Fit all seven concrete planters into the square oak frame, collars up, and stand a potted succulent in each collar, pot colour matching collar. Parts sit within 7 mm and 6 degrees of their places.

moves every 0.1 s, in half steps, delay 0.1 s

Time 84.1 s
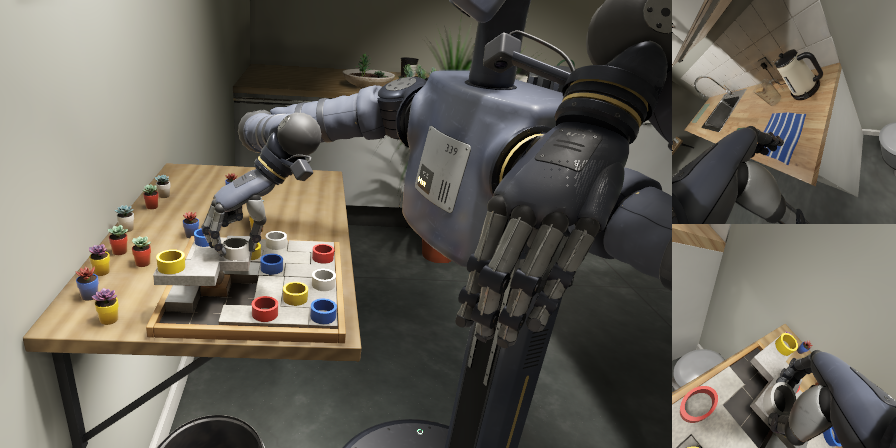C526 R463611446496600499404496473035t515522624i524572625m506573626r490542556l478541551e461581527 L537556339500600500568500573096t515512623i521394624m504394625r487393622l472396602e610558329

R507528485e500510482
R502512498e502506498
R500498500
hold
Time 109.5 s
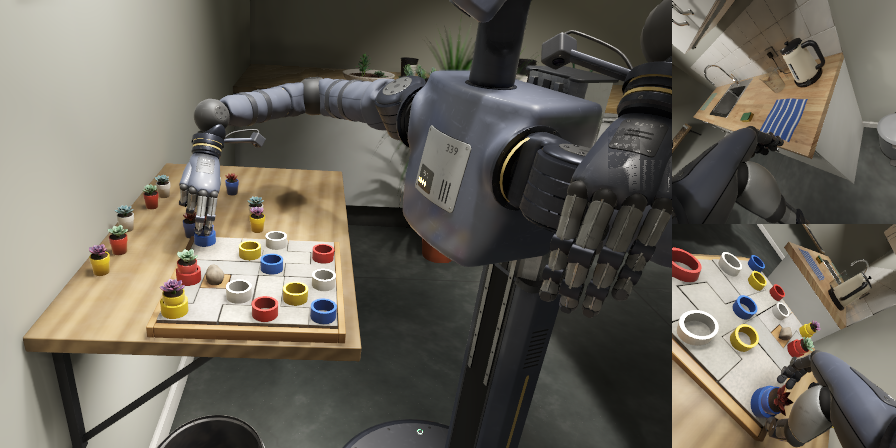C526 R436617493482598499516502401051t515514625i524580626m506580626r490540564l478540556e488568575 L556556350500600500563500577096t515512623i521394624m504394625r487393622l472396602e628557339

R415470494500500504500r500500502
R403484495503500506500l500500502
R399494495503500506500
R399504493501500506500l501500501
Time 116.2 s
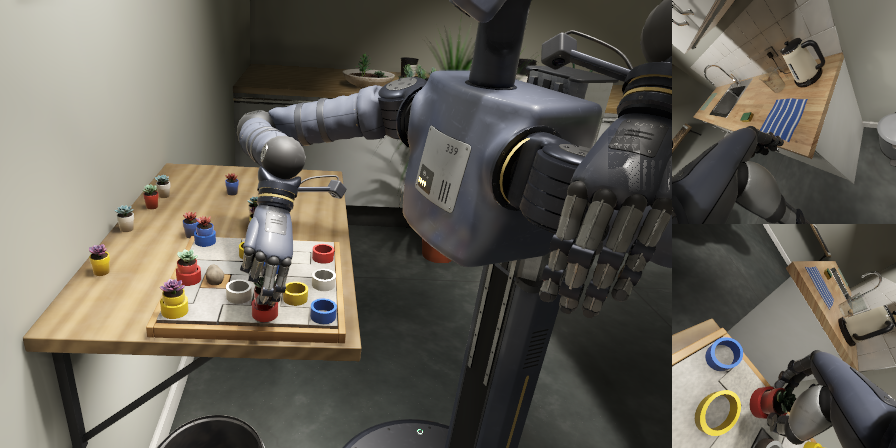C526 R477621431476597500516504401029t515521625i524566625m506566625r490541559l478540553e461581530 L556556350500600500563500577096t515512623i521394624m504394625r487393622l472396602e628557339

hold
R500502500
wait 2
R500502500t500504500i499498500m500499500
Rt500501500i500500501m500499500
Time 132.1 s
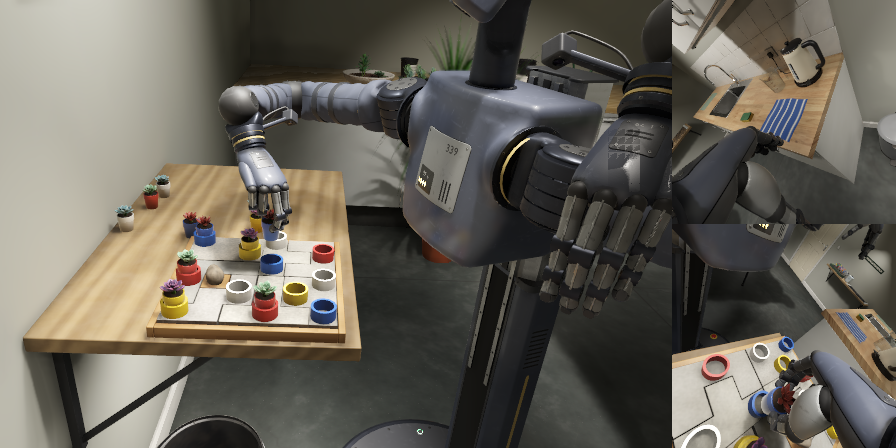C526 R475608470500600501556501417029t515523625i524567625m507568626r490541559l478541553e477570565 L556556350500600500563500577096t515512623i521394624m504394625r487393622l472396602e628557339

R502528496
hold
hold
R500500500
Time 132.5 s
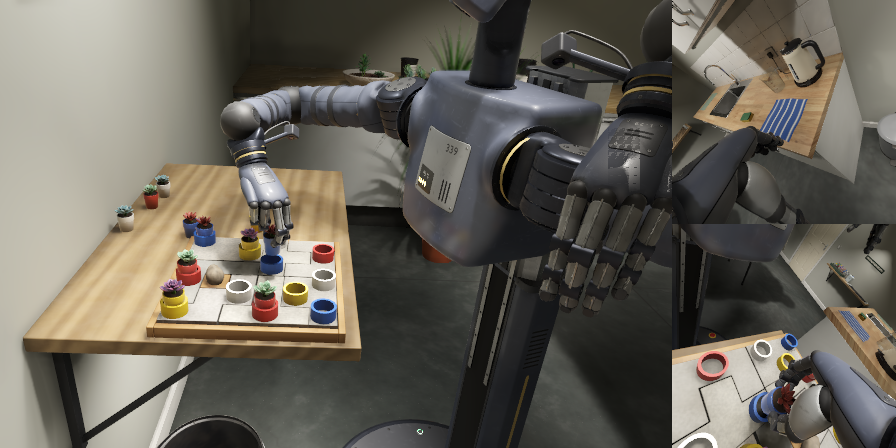C526 R476613469500600500555500417029t515523625i524567625m507568626r490541559l478541553e476573563 L556556350500600500563500577096t515512623i521394624m504394625r487393622l472396602e628557339

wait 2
R500510500498500502500
R500522500496500504500
R500530500
R500534500498500502500
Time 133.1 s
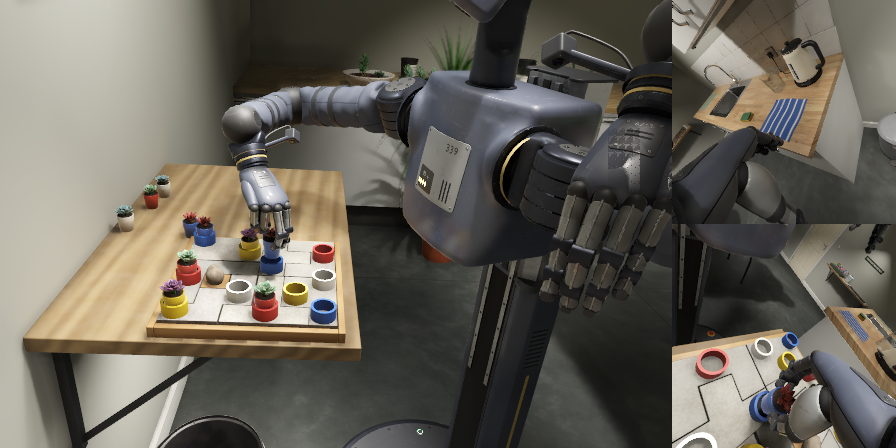C526 R475616469498600499555500417029t515523625i524567625m507568626r490541559l478541553e478574564 L556556350500600500563500577096t515512623i521394624m504394625r487393622l472396602e628557339

R500528500
R500520502
hold
R500502500
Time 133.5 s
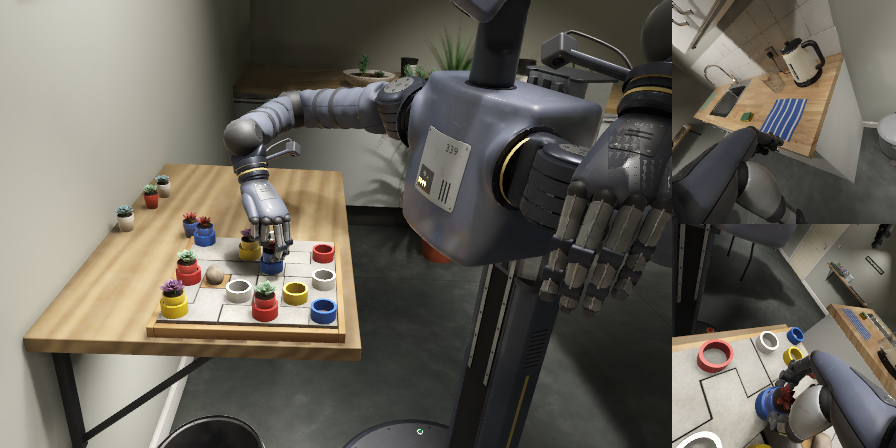C526 R475622469497600498555500417029t515523625i524567625m507568626r490541559l478541553e478575565 L556556350500600500563500577096t515512623i521394624m504394625r487393622l472396602e628557339

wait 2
R500502500t500505499i499498500r500501499
Rt500502500i500499500m500499500r500500499
Rt500499500i500501500m500501500r500499500
Rt500498500i500502500m500502500r500499501
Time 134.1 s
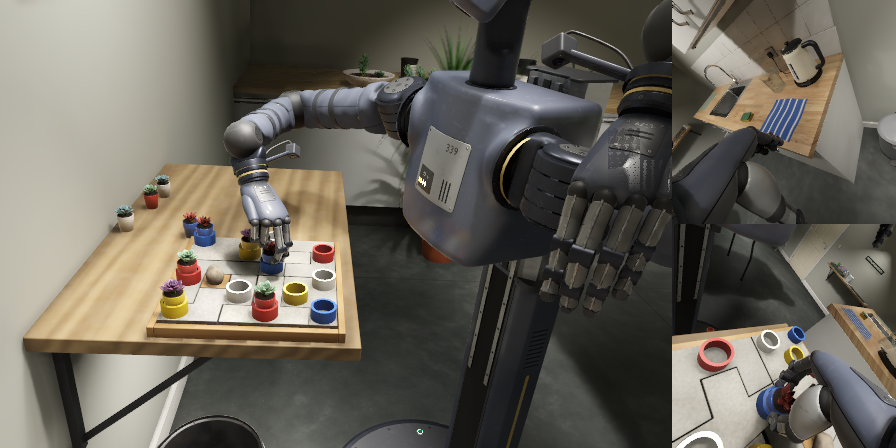C526 R475622469497600498555500417032t515522625i524568626m507569626r490541558l478541553e478576565 L556556350500600500563500577096t515512623i521394624m504394625r487393622l472396602e628557339

Rt500497500i500504500m500504500
Rt500496500i500505500m500505500
Rt500496500i500507500m500507500r500500502l500500502
Rm500505500r500500504
R502500500l501498503
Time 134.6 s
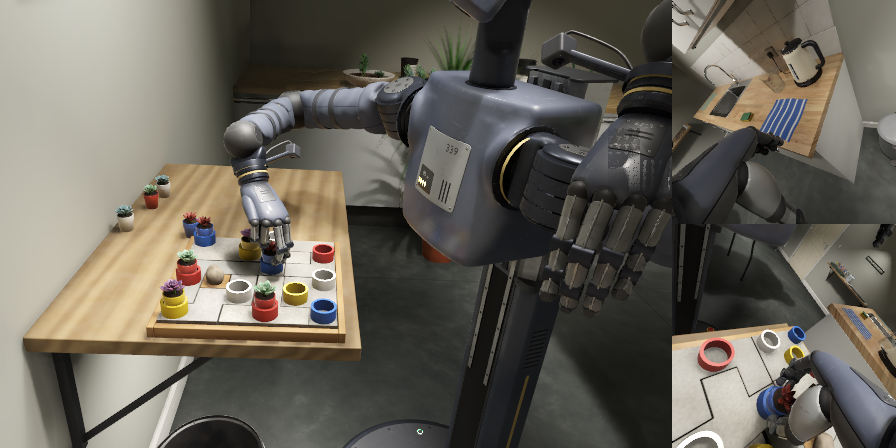C526 R475622469497600498555500417042t515518625i524575626m507575626r490541560l478541554e478576565 L556556350500600500563500577096t515512623i521394624m504394625r487393622l472396602e628557339

Rr499501503l501498503
Rr500500502l501499503
Rr500500502l500500502
Rl500500502
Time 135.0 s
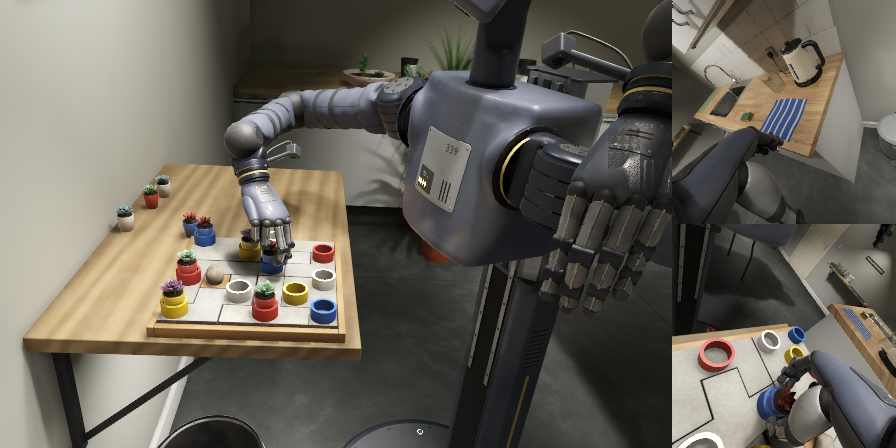C526 R476622469497600498555500417045t515517625i524577626m507577626r490541564l479539558e478576565 L556556350500600500563500577096t515512623i521394624m504394625r487393622l472396602e628557339

Rr500499501
R500488500t500496500i500505500m500504500r500499501
R500464500
R497444512500496500500e498472504
R493434533500492500500
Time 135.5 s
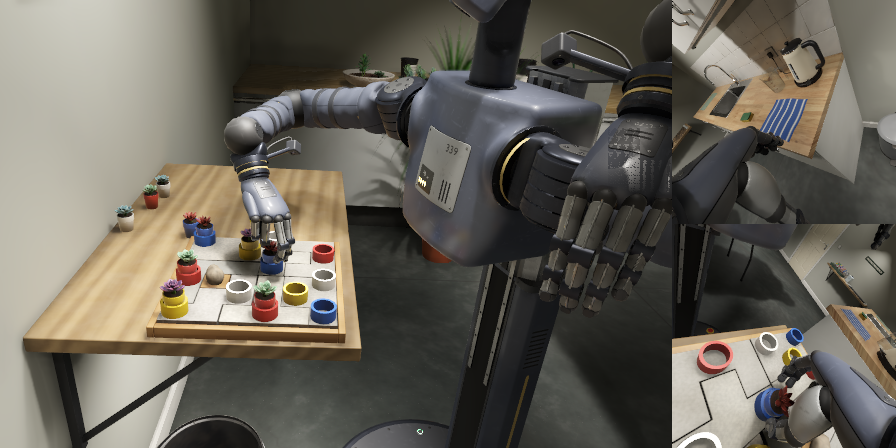C526 R476617469497600498556500417052t515514625i524581626m507580626r490540566l479539560e478573565 L556556350500600500563500577096t515512623i521394624m504394625r487393622l472396602e628557339

R487446561500486498500
R482472588502478498500
R477492602502474498500
R475500605502472498500t500499500
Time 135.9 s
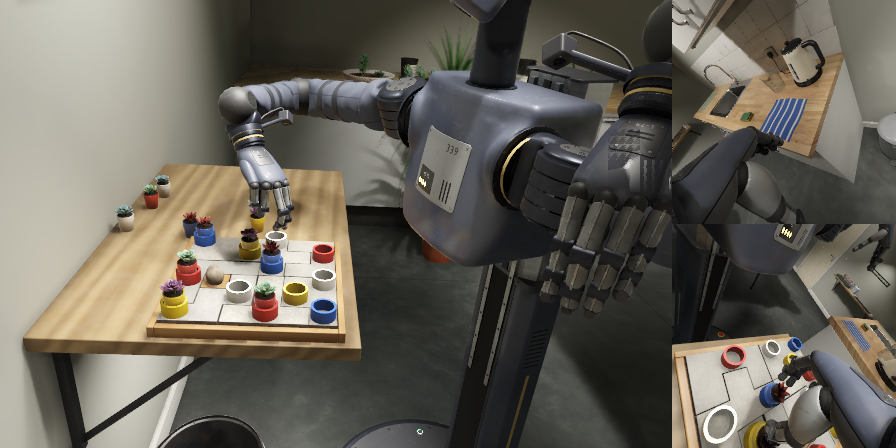C526 R472608484498600498566500425053t515513625i524581626m507581626r490540566l479539560e486567574 L556556350500600500563500577096t515512623i521394624m504394625r487393622l472396602e628557339

R475502605502472498500
R475502605502472500500
R475502607504472500500
R477502606504472500500
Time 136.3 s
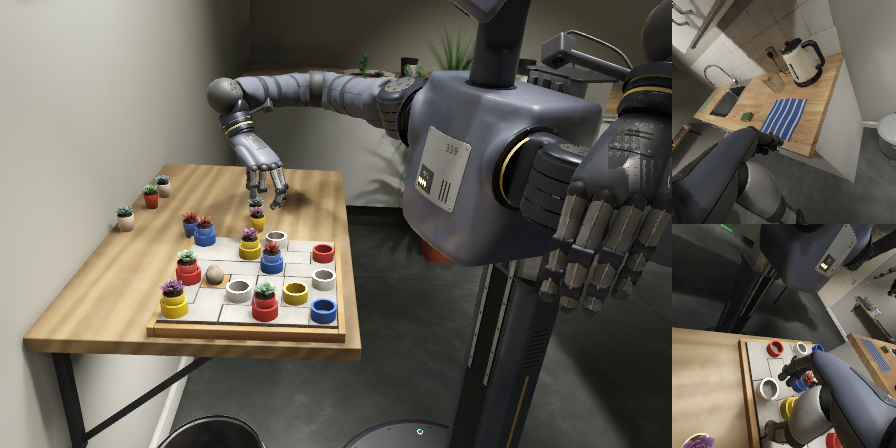C526 R466608507499600498580500440054t515512625i524581626m507581626r490540566l479539560e495563580 L556556350500600500563500577096t515512623i521394624m504394625r487393622l472396602e628557339

R477502606504472500500
R475502607504470498500
R476516596502474498500
R481540578502482500500
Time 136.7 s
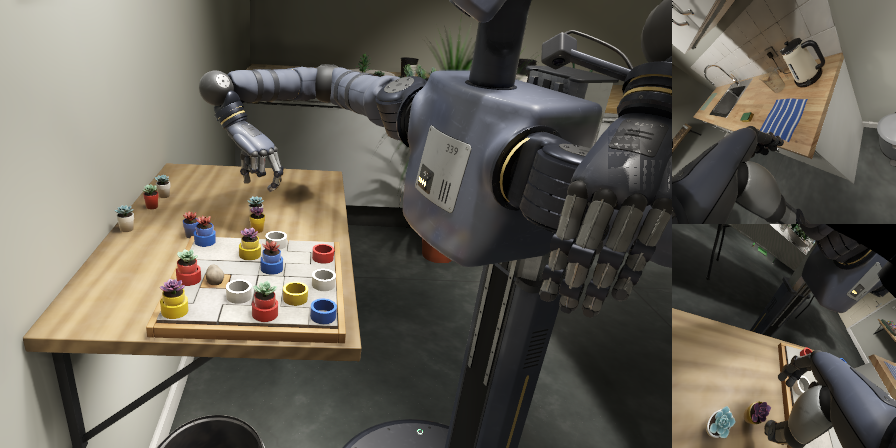C526 R461608530500600499591499459054t515512625i524581626m507581626r490540566l479539560e499561583 L556556350500600500563500577096t515512623i521394624m504394625r487393622l472396602e628557339

R489552551504488500500
R496550522
R499536506
R500516500
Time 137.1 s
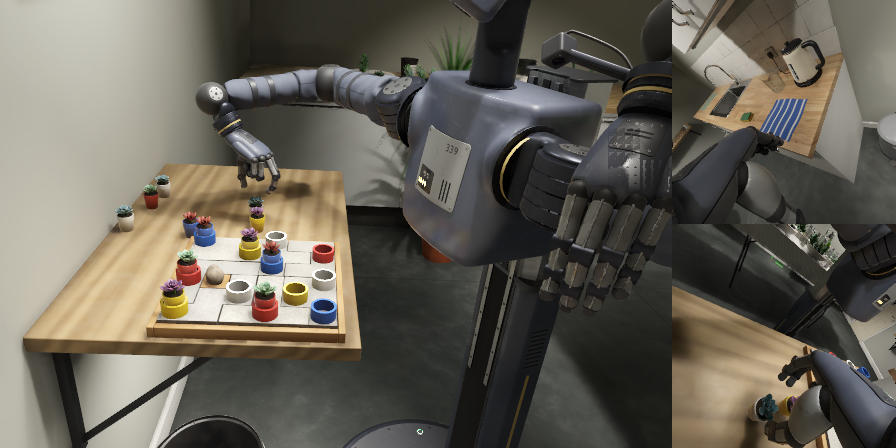C526 R459617539501600500594499465054t515512625i524581626m507581626r490540566l479539560e500562583 L556556350500600500563500577096t515512623i521394624m504394625r487393622l472396602e628557339

hold
hold
hold
R498516500t500505500i500495500m500494500
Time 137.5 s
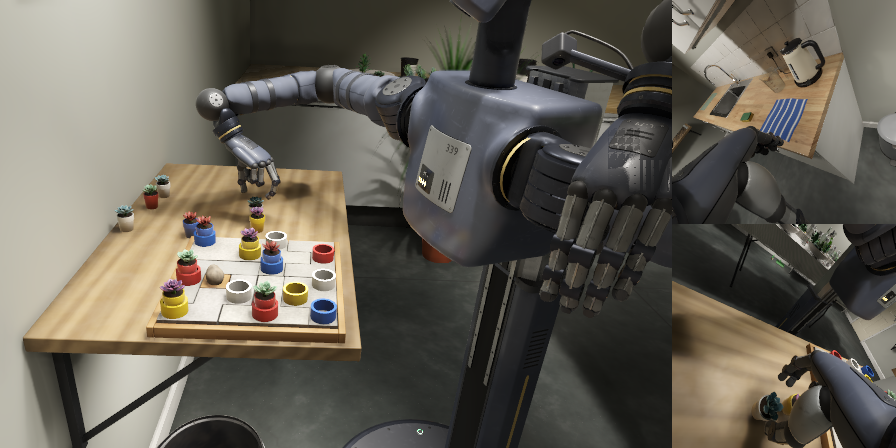C526 R459619539500600500594500465054t515512625i524581626m507581626r490540566l479539560e500562583 L556556350500600500563500577096t515512623i521394624m504394625r487393622l472396602e628557339

R498532500
R500538500i500495500m500494500
R500536500t500504500i500494500m500494500
R500528500t500505500i500494500m500494500
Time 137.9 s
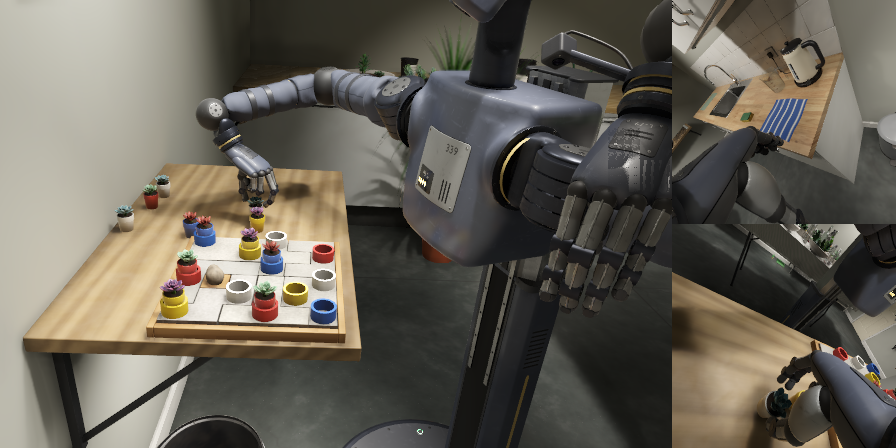C526 R459627539500600500594500465042t515517625i524575626m507574626r490540566l479539560e499564583 L556556350500600500563500577096t515512623i521394624m504394625r487393622l472396602e628557339

R500518500i500494500m500494500
R500508500t500505500i500494500m500494500
Rt500505500i500494500m500494500
Rt500501500i500494500m500499500
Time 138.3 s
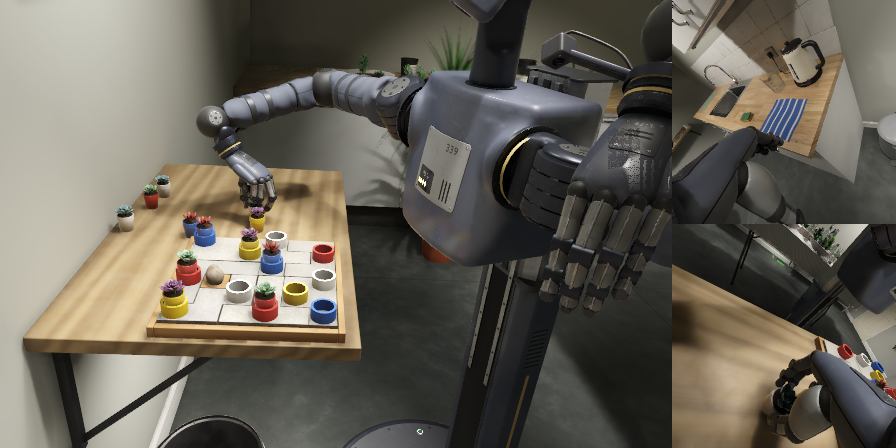C526 R459629539500600500594500465032t515521625i524568626m507568626r490540566l479539560e499564583 L556556350500600500563500577096t515512623i521394624m504394625r487393622l472396602e628557339

Ri500494500m500500499
Rt500506498i499498499m499496498
Rt501510498i499498499m499494498r500501498l500500498
R500496500t501509499i499499499m500495499r500500497
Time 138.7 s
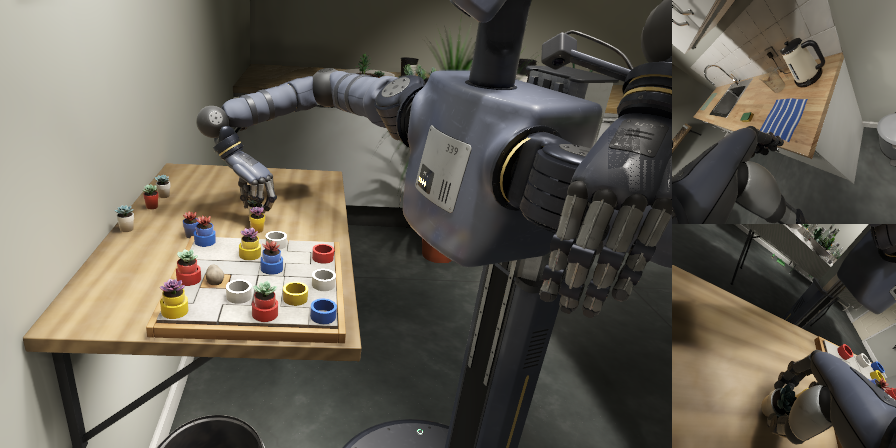C526 R459629539500600500594500465030t515522624i524566626m506567625r490540565l479539559e499564583 L556556350500600500563500577096t515512623i521394624m504394625r487393622l472396602e628557339

R502478498i500497499m500496499l501500497
R502456496t500507499r500500497
R505432486l500501498
R509418471
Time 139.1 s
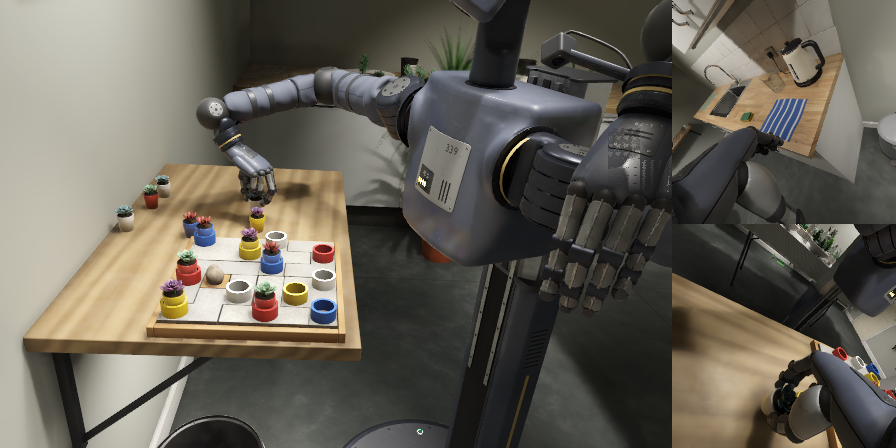C526 R459620538500600500594500465029t515522625i524566625m506567626r490540562l479539556e499563583 L556556350500600500563500577096t515512623i521394624m504394625r487393622l472396602e628557339

R519422448
R526436427t500508498r499501499l500500499
R530460413t500509498m500495498r499501498l500501498e471502487
R534482405i499496499
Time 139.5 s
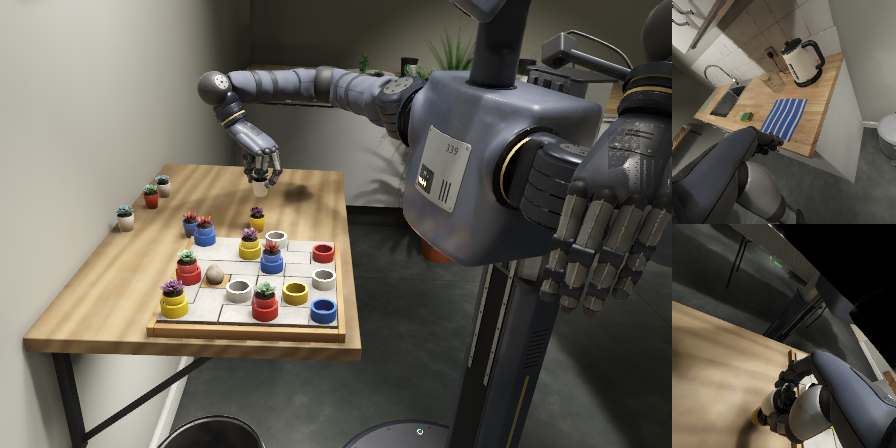C526 R464607526500600501594500465029t515522625i524566625m506567626r490541561l478540555e498563582 L556556350500600500563500577096t515512623i521394624m504394625r487393622l472396602e628557339

R535496400r500501498
R535506402
R532514409498500500500l501500499
R529524419
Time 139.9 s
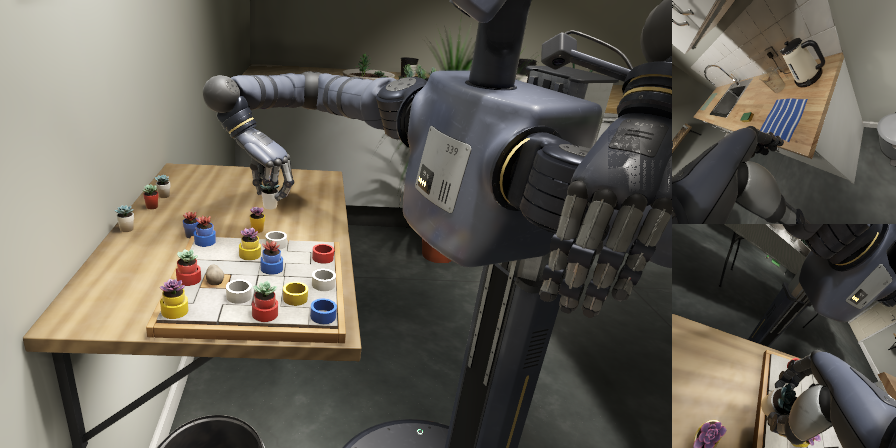C526 R472607502500600501594501465029t515522624i524566625m506567626r490542559l478541553e486567574 L556556350500600500563500577096t515512623i521394624m504394625r487393622l472396602e628557339

R521532446
R511532471
R503520490
hold
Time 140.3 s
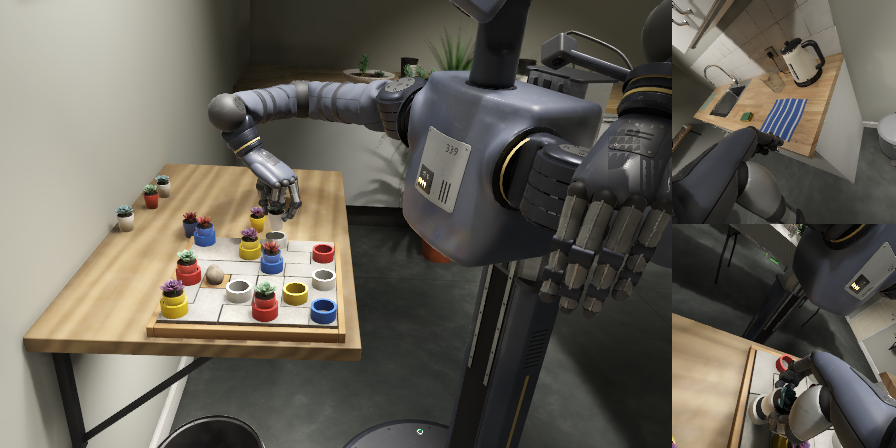C526 R476613494500600501594500465029t515522624i524566625m506567626r490542558l479541553e482570570 L556556350500600500563500577096t515512623i521394624m504394625r487393622l472396602e628557339

hold
hold
R500510500496500500500
R500522500494500501500
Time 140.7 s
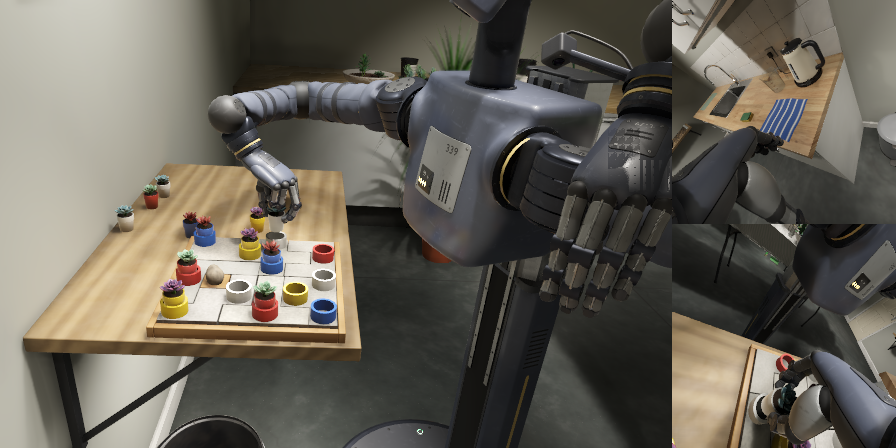C526 R475614494500600499594500465029t515522624i524566625m506567626r490542558l479541553e483571570 L556556350500600500563500577096t515512623i521394624m504394625r487393622l472396602e628557339

R500532500
R500534500
R500528500
R500520500
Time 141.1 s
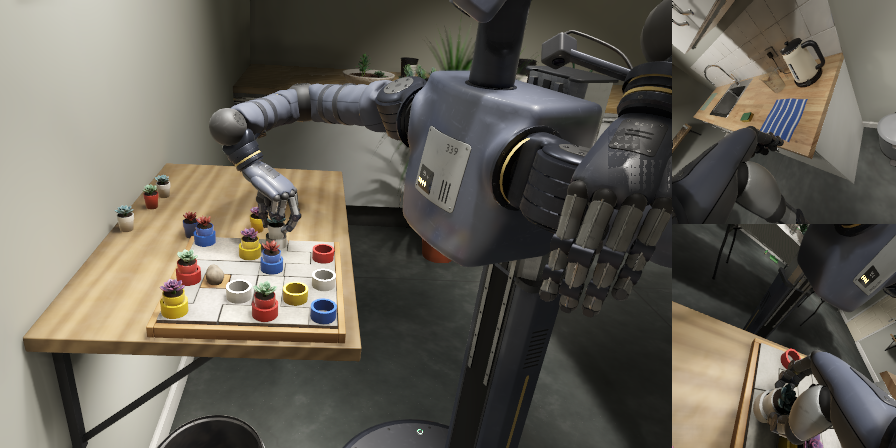C526 R475621494500600498594499465029t515522624i524566625m506567626r490542558l479541553e484572571 L556556350500600500563500577096t515512623i521394624m504394625r487393622l472396602e628557339

hold
R500502500
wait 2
R500500500t499506499i499497499m500496499
R500502500t500502500i500499500m500499500
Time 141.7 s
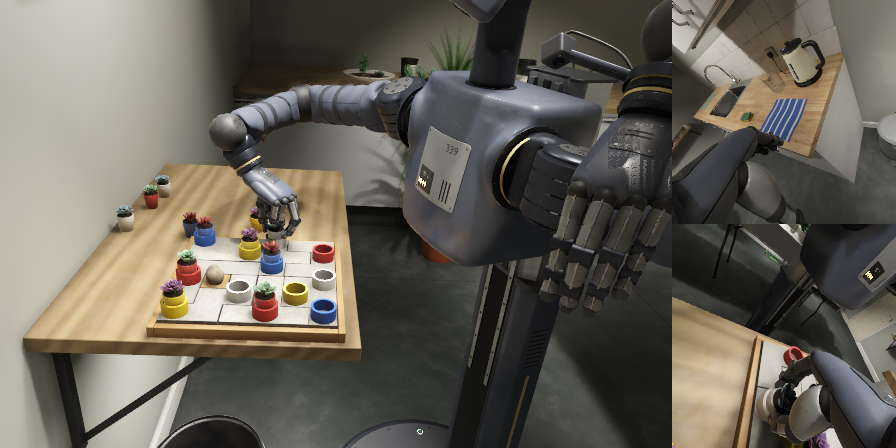C526 R475622494500600498594499465029t515522624i524566625m506567626r490542558l479541553e484573571 L556556350500600500563500577096t515512623i521394624m504394625r487393622l472396602e628557339

Rt500499500i500501500m500501500
Rt500498500i500503500m500502500
Rt500497500i500504500m500504500
Rt500496500i500505500m500505500
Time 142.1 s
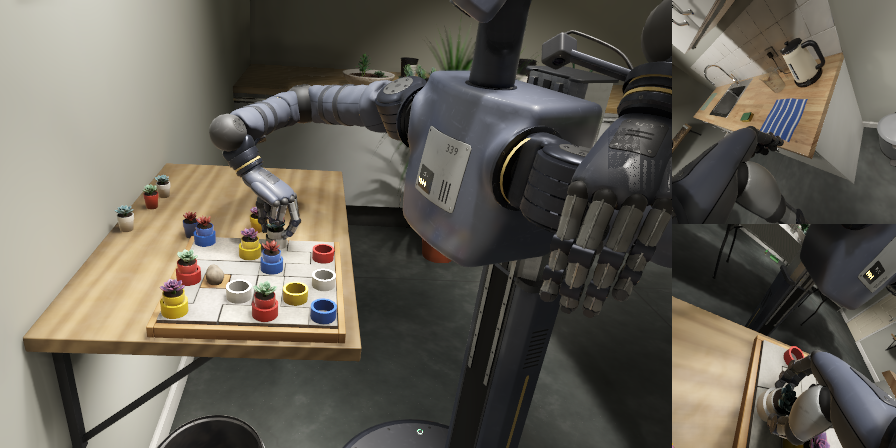C526 R475622494500600498594499465033t515520625i524568625m506568626r490542558l479541553e484573571 L556556350500600500563500577096t515512623i521394624m504394625r487393622l472396602e628557339

Rt501500500i500503500m500503500r500500502l500499502
R500484500t500493500i500510500m500509500l500500503
R500462500t500494500i500510500m500509500r500497504l500500503
R491442507500504500500t500495500r500498504l500500503e501476506
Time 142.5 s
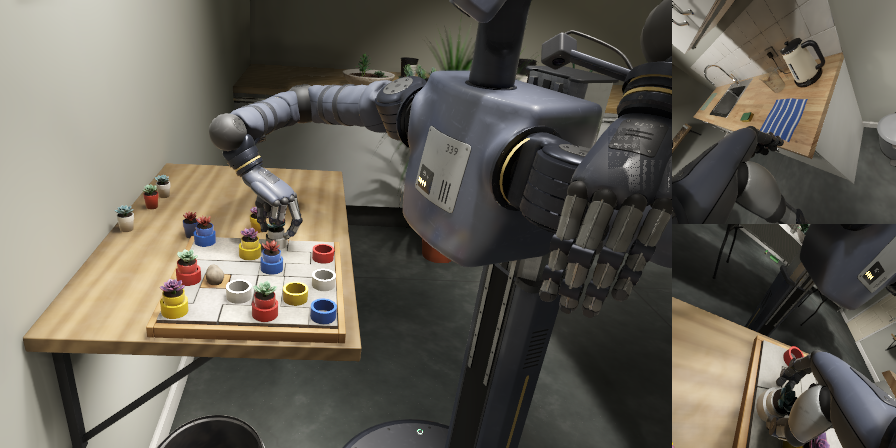C526 R475621494500600498594499465041t515517625i524573626m506574626r490542560l478540555e484573571 L556556350500600500563500577096t515512623i521394624m504394625r487393622l472396602e628557339

R477432516498506500500
R455448532496514502500r500500502
R432476548496526502500r500500502l500500501
R419492557496532504500
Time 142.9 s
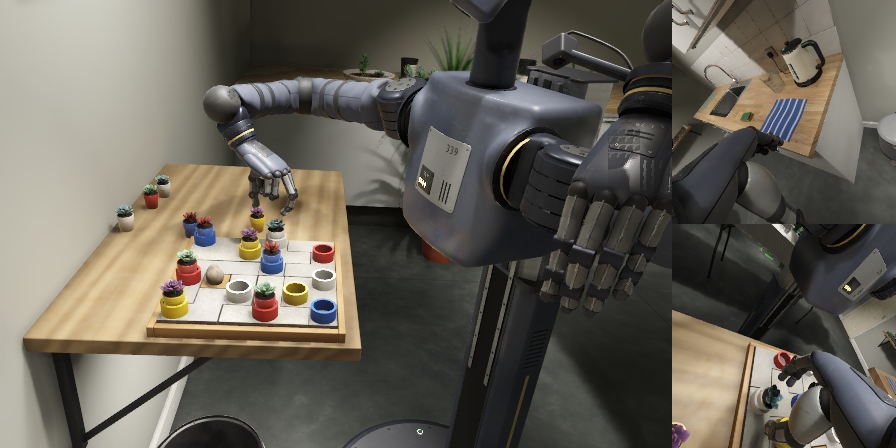C526 R468608499498600496590500457054t515512625i524581625m506581626r490540564l478540557e486567574 L556556350500600500563500577096t515512623i521394624m504394625r487393622l472396602e628557339

R417498558494532505500
R417500558495532507500r500501501
R417502558497532506500l501499501
R419500555497532506500
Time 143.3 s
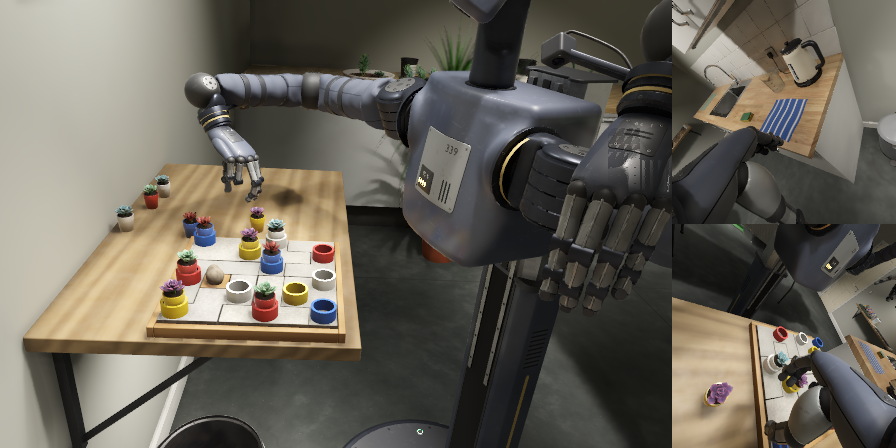C526 R449608511494600493577500436054t515512625i524581625m506581626r490540566l478540558e490565577 L556556350500600500563500577096t515512623i521394624m504394625r487393622l472396602e628557339

R419500555497530508500
R417500556499530508500l500499501
R417500556499532506500
R419500555499532508500e487494491
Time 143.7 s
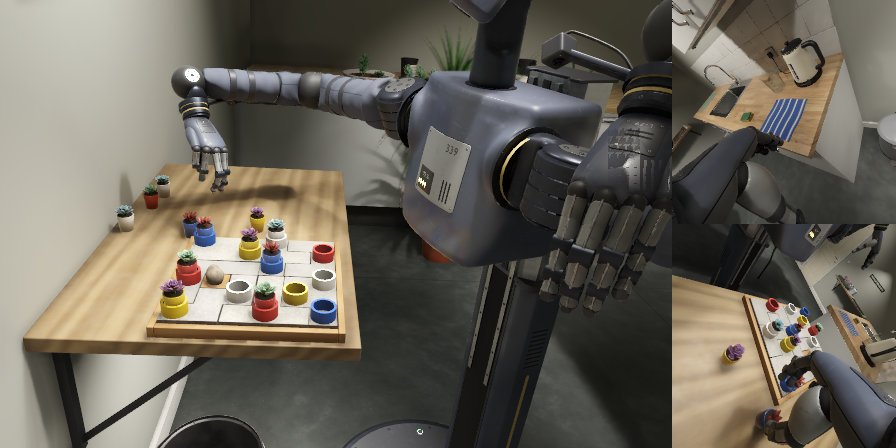C526 R430608524487599492560501420054t515512625i524581625m506581626r490540566l479539559e489566576 L556556350500600500563500577096t515512623i521394624m504394625r487393622l472396602e628557339

R418500553499532508500
R418500553499532508500
R416500554499532508500
R416500554499532510500
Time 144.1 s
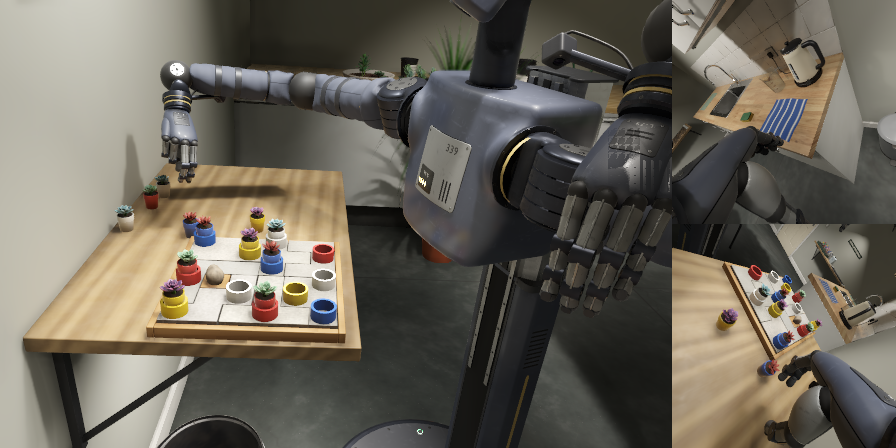C526 R414608534482598494541502409054t515512625i524581625m506581626r490540566l478539560e485566573 L556556350500600500563500577096t515512623i521394624m504394625r487393622l472396602e628557339

R416502554501532510500
R430520546503524506500
R445542533502514504500
R466552519502508504500
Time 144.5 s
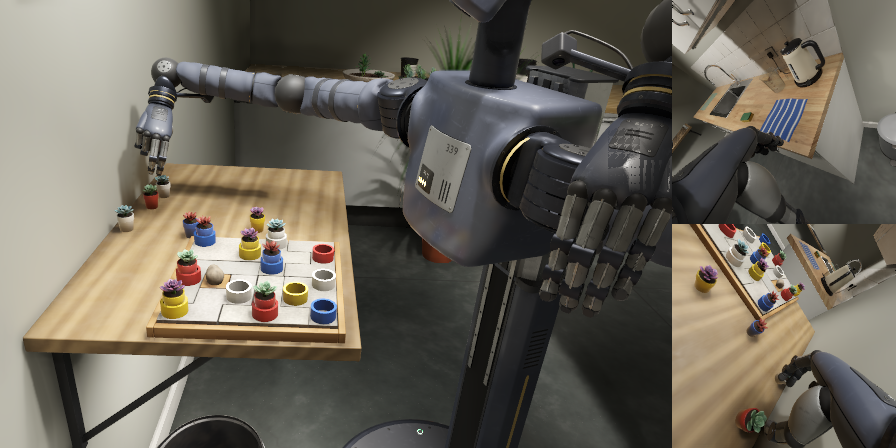C526 R395611547476597498518503402054t515512625i524581625m506581626r490540566l478539560e475567562 L556556350500600500563500577096t515512623i521394624m504394625r487393622l472396602e628557339

R486546505
R498528500
hold
hold
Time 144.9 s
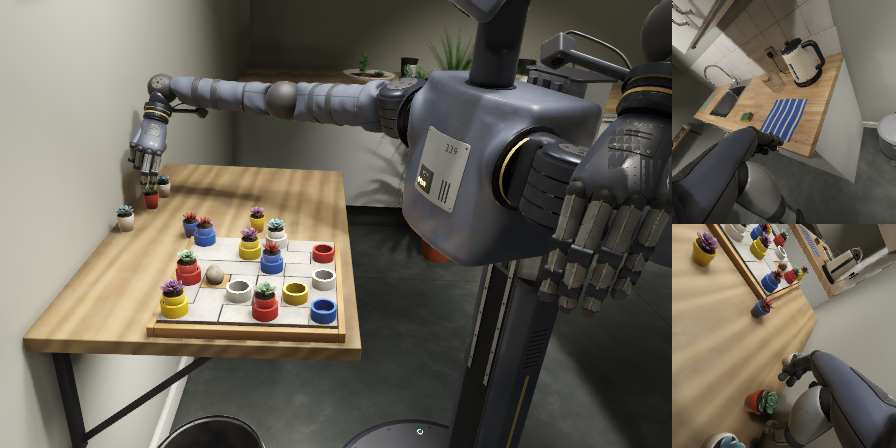C526 R392619549474597500516504401054t515512625i524581625m506581626r490540566l478539560e473570560 L556556350500600500563500577096t515512623i521394624m504394625r487393622l472396602e628557339

hold
R500518500t500502500i500498500m500498500
R500536500t500505500i500495500m500494500
R500540498
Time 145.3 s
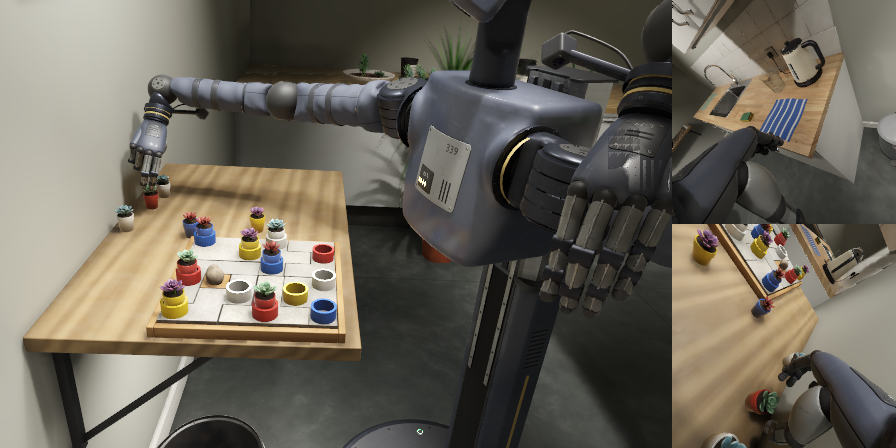C526 R392620549474597500516504401053t515512625i524581625m506581626r490540566l478539560e473570560 L556556350500600500563500577096t515512623i521394624m504394625r487393622l472396602e628557339

R500534500t500505500i500495500m500494500
R500526500t500504500i500495500m500494500
R500518498t500504500i500495500m500494500
Rt500505500i500495500m500494500
